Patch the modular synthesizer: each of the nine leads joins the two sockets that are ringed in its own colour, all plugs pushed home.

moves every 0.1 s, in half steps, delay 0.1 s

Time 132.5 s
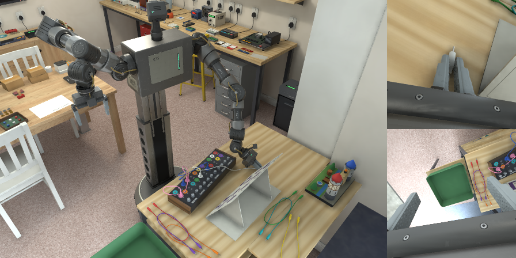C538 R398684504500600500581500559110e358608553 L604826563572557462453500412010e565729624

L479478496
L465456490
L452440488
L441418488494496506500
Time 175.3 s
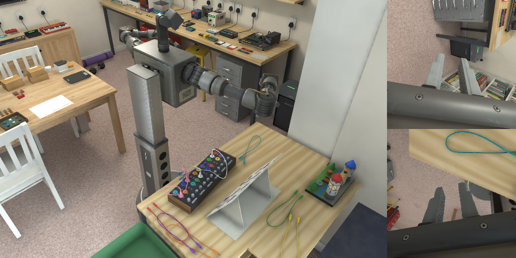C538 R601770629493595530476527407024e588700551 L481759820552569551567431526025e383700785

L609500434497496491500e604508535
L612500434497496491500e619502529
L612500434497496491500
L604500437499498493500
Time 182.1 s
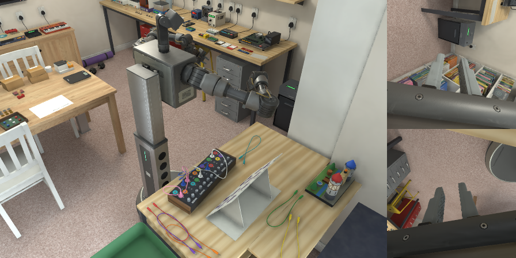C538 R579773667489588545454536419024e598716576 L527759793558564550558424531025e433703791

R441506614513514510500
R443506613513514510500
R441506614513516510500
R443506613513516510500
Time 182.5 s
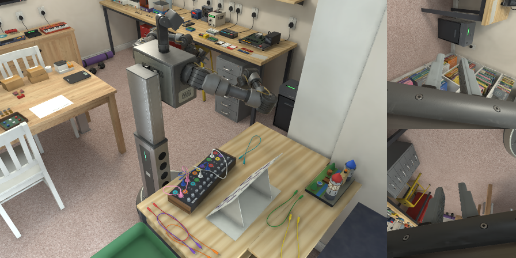C538 R569774688488584553444539426024e599727599 L527759793558564550558424531025e433703791

R444504609513514510500
R450504600511512509500
R454504590511512506500
R463504573510510504500
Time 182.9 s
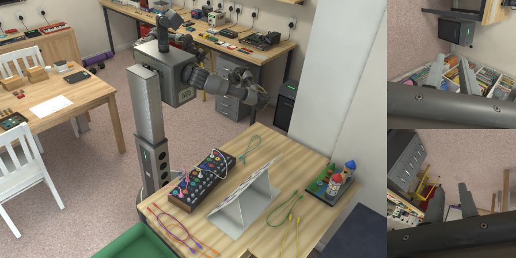C538 R557775710488578561435540435024e595735618 L527759793558564550558424531025e433703791

R470502558508508506500
R480502539504506504500
R487502524503504503500
R494500511
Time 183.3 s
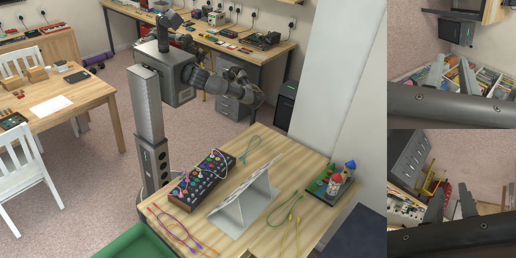C538 R552776721489575565430540441024e591739626 L527759793558564550558424531025e433703791

hold
R500498500
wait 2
B500500499
B500500495
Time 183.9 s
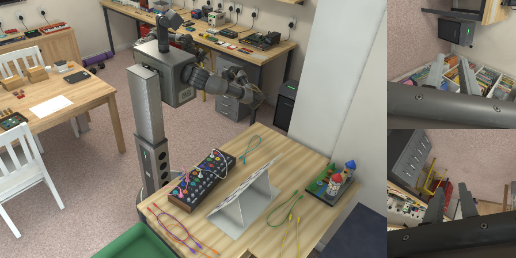C538 R551776722489575565430540441024e591739626 L527759793558564550558424531025e433703791

B500500490
B500500487
B500500487
B499500490
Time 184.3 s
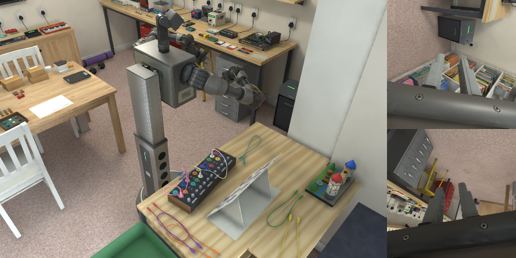C538 R553776720490575566428541443024e591739623 L531759792559564549558424529025e438703792

hold
hold
hold
hold
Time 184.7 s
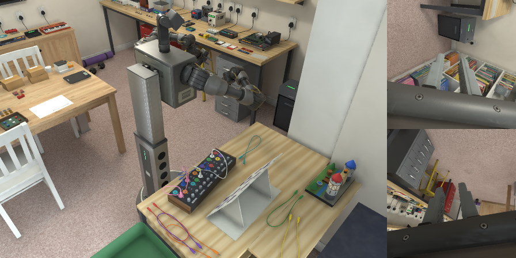C538 R554776719491575566428541444024e591739623 L532759791559564548559424529025e438703792

hold
hold
B500500500
hold
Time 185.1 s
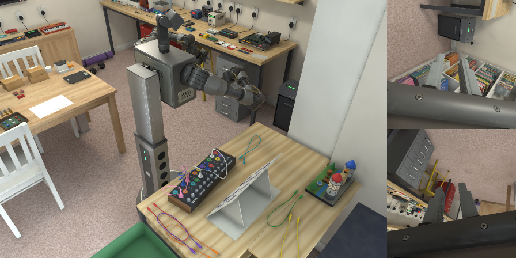C538 R554776719491575566428540443024e591739623 L532759791559564548559424529025e438703791

hold
hold
hold
hold
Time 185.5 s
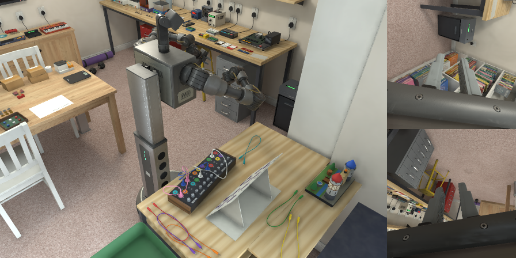C538 R553776719491575566428541443024e591739623 L532759791559564548559424529025e438703791

hold
hold
hold
hold
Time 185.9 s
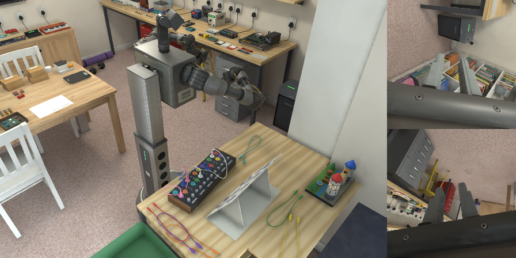C538 R554776719491575566428541444024e591739623 L532759791559564548559424529025e438703791

hold
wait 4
B503500504
B514500517
L500500500 B531501538
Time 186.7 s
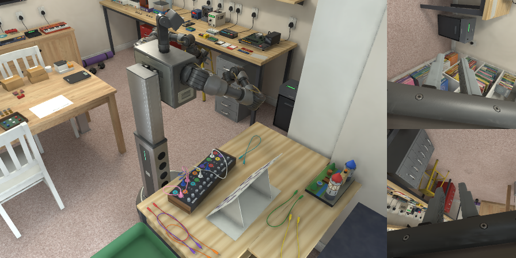C538 R554776720490575566429541443024e592739625 L532758792559564549558424529025e438703793

R503502509 L501506510 B545502556
L503514520 B549503557
R500506514 B547502553
B538502542
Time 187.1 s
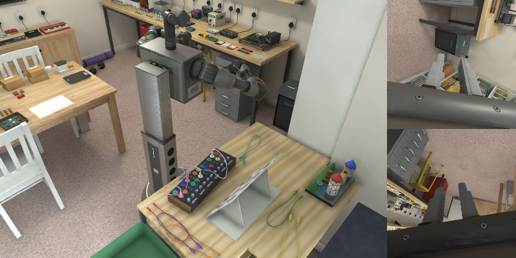C538 R553777750480575563438540433024e606739664 L520760817550565557553425538025e425703803

R496494487 L497488486 B522501526
hold
R499494482 L499490482
R497494486
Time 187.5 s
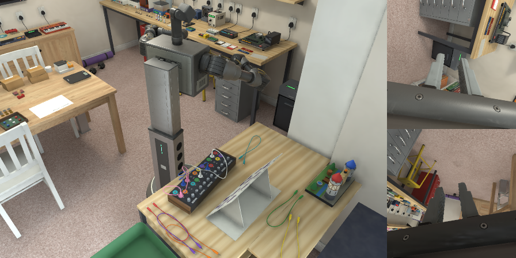C538 R551777762476575561443540429024e609739675 L514759827547565560551425542025e422703805

hold
hold
hold
R500500500
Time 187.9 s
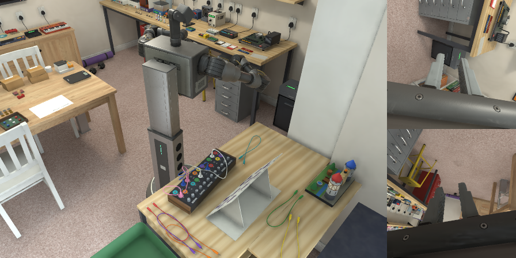C538 R551776761476575562442540429024e609739674 L514759826547565560551424541025e422704805

hold
hold
hold
hold
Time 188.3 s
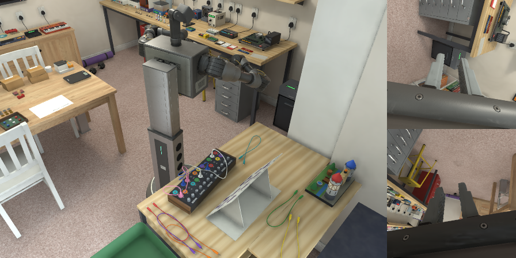C538 R551776760476575562442541429024e609739674 L514758825547564560551424541025e422704805

R500494503e500492500 L500494503e500492500
R500476500e500476500 L500476500e500476500
R500456497e501460501 L500456497e500460500
R500446497e501450504 L500446497e501452501
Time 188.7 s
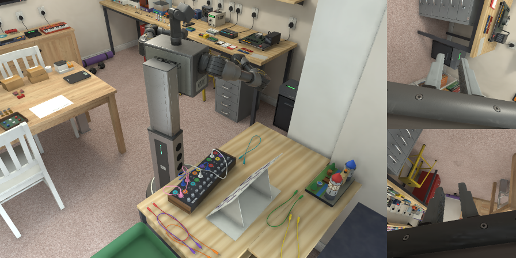C538 R551773761476575562442540429024e609734674 L514756826547564560551424541025e422699805

R499448499e501450504 L500448497e501452501
R499454501e500456503 L500456500e500456500
R499458501e500458500 L499460501e500458500
R500464500e500462497 L500464500e500460500
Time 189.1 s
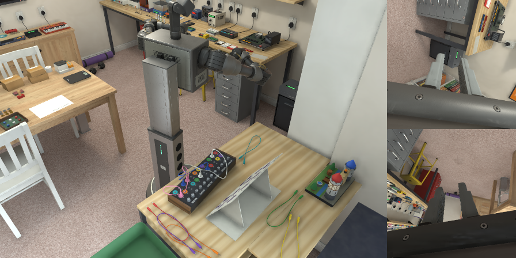C538 R551762760476575562442541429024e609725675 L514745826547564560551424541025e423689805

R500476497e497472494 L499474499e499470499
hold
L500500500
hold
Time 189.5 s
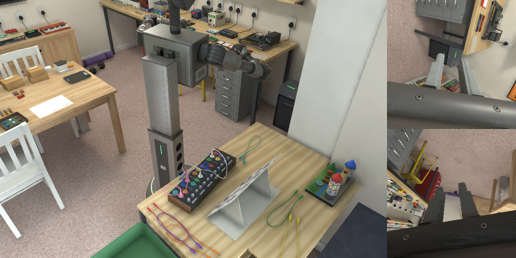C538 R551758760476575562442540429024e609721674 L514741825547564560551424541025e422686805

hold
hold
R501508490500500500512
R504520476499502501500
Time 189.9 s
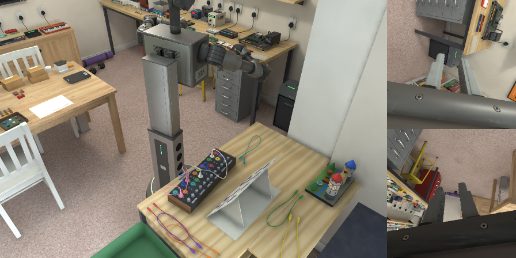C538 R551759760476575562442540429028e609722673 L514741826547564560551424541025e422686805

R510530453494504506500
R519532431487508510500
R526530412476516518500
R529530401464524527500
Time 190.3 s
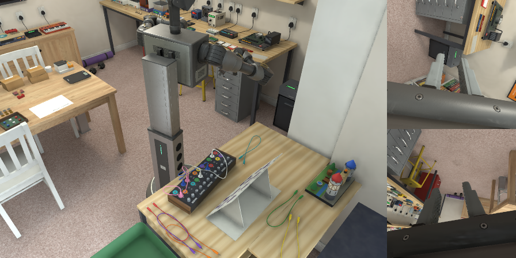C538 R554764749475578558437533429036e612723663 L514741826547564560551424541025e422686805

R528526400457532531500
R526524404456534532500e533456451
R525522403455536531500e533454448
R525520397455538531500e524466439
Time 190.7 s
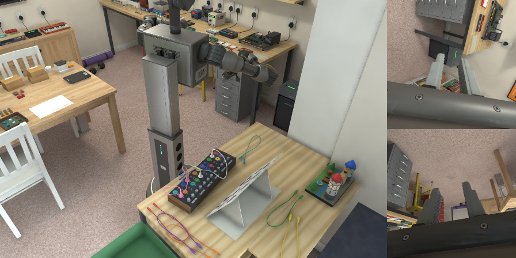C538 R560770729468586540419498441036e619716651 L514741826547564560551424541025e422686805

R523520390453540529500
R522518386455540528500
R521518381455540525500
R519518380456542524500
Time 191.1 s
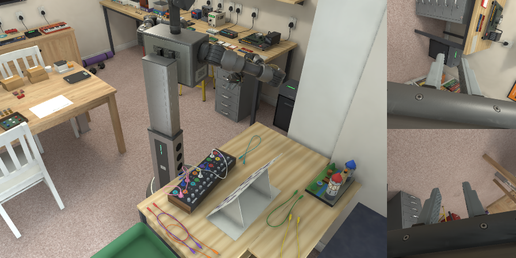C538 R565774706459589522410465473036e622711636 L514741826547564560551424541025e422686805

R518518376455544522500
R516518374456542521500
R516518369455542519500
R516518369456544518500
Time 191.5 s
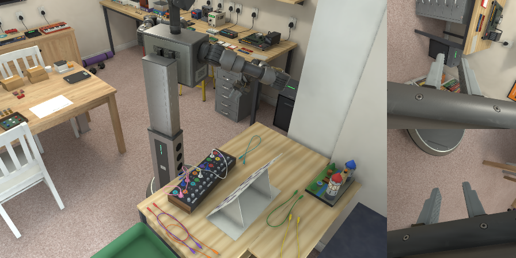C538 R569778680450586508415449515036e621704615 L514741826547564560551424541025e422686805

R515516367456544515500
R514516369457542514500
R512516370456542512500
R512516370457542511500
